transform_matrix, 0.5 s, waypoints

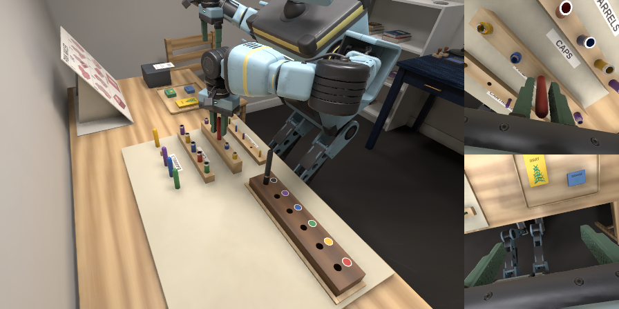R 340 -207 245, 0 0 -100, 0 -100 0, 110. L 474 137 90, 1 -1 -100, 55 -83 1, 22. Base. Camera 759 741 534, -38 -68 -63, -88 47 2
right matrix: 1.000 0.000 0.000 0.340 0.000 -1.000 0.000 -0.207 0.000 0.000 -1.000 0.245; gripper: 0.110
left matrix: 0.833 0.553 0.008 0.474 0.553 -0.833 -0.005 0.137 0.004 0.009 -1.000 0.090; gripper: 0.022
base: 0.000 0.000 0.000

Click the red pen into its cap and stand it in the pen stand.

right matrix: 1.000 -0.001 0.000 0.340 -0.001 -1.000 0.000 -0.207 0.000 0.000 -1.000 0.245
left matrix: 0.400 0.917 0.008 0.473 0.917 -0.400 -0.008 0.136 -0.004 0.011 -1.000 0.076
